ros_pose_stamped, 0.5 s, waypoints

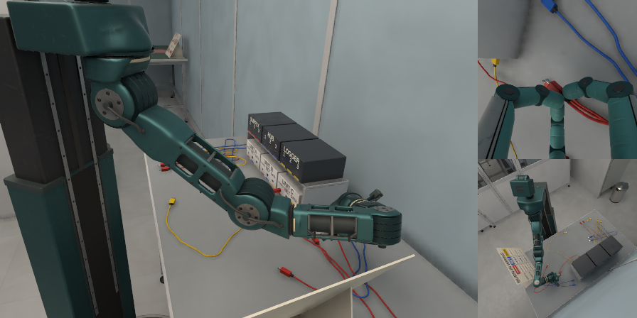R 540 210 61, -24 49 -84, 37 -75 -55, 4, tips 0 0 131, 14 8 138, -12 7 138. Base. Camera 510 -549 596, -28 86 -42, 95 32 3
pose: {position: {x: 0.5398, y: 0.2099, z: 0.0606}, orientation: {x: -0.934, y: -0.216, z: 0.065, w: 0.277}}
gripper: {position: 0.0037}
thumb: {thumb_x: 0.0000, thumb_y: -0.0003, thumb_z: 0.1309}
index: {index_x: 0.0145, index_y: 0.0083, index_z: 0.1377}
middle: {middle_x: -0.0116, middle_y: 0.0067, middle_z: 0.1378}
base: {forward: 0.0000, left: 0.0000, turn_left: 0.000}

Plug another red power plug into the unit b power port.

pose: {position: {x: 0.5385, y: 0.2073, z: 0.0626}, orientation: {x: -0.932, y: -0.222, z: 0.068, w: 0.279}}
gripper: {position: 0.0000}
thumb: {thumb_x: 0.0000, thumb_y: -0.0023, thumb_z: 0.1319}
index: {index_x: 0.0035, index_y: 0.0019, index_z: 0.1304}
middle: {middle_x: -0.0011, middle_y: 0.0002, middle_z: 0.1297}
base: {forward: -0.1092, left: 0.0102, turn_left: -0.194}
